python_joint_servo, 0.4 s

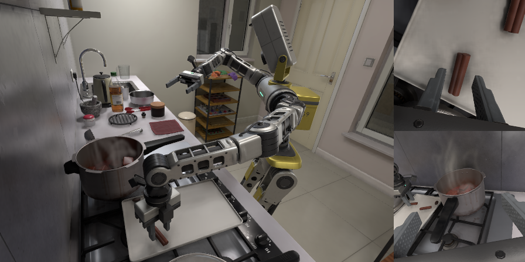R joints 116 31 -106 109 -133 18 67, 501 77 331, 53 80 -27, 84 -55 1, 110. L joints 94 62 -108 41 -78 82 -64, 462 602 69, 0 0 -100, -67 -74 0, 37. Torso joints 458. Base. Camera 354 988 582, 5 -89 -45, -99 -8 6
right.servo_j([2.033, 0.539, -1.852, 1.898, -2.324, 0.306, 1.175])
right.gripper.move(0.110)
left.servo_j([1.637, 1.087, -1.888, 0.724, -1.355, 1.426, -1.125])
left.gripper.move(0.037)
torso.move(0.458)
base.move(0.000, 0.000, 0.000)

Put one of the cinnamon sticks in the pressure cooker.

left.servo_j([1.608, 1.086, -1.888, 0.730, -1.353, 1.395, -1.119])
left.gripper.move(0.030)
